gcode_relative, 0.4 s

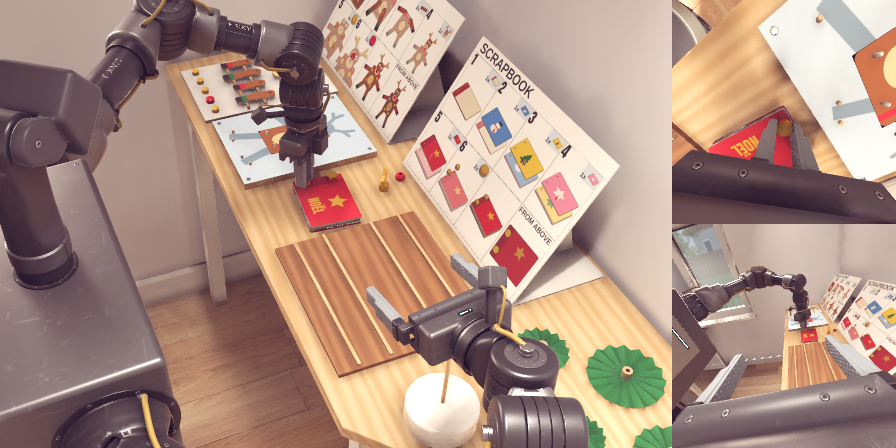R 459 -104 320, -3 98 -19, 100 4 3, 110. L 545 461 33, 0 0 -100, 76 64 0, 20. Camera 59 -712 1078, 31 66 -68, 91 -42 1

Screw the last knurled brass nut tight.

T1 G91 G1 X0.0 Y-0.1 Z0.0
T2 G91 G1 X0.1 Y-0.1 Z0.0 A0.0 B-0.1 C-46.8 S12.8
